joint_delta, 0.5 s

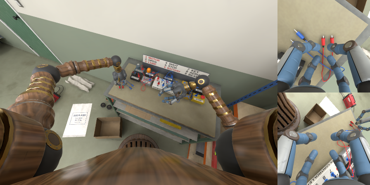R joints 96 45 -104 123 83 -82 31, 470 -199 215, 0 69 -72, 100 -2 -1, 58, tips 0 -39 179, 39 0 179, 0 38 179, -39 0 179. L joints 39 72 -108 89 72 -73 16, 688 172 99, 0 0 -100, -77 64 0, 34, tips 0 26 179, 26 0 179, 0 -27 179, -27 0 179. Torso joints 571. Base. Head 0 60. Camera 103 -1 919, 50 0 -87, 0 -100 0

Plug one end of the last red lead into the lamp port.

R505493485511498508492501t500501500i500500500m500500500r500500500 L499500500500500500501501i500500500r500500499 B500500500 E501500
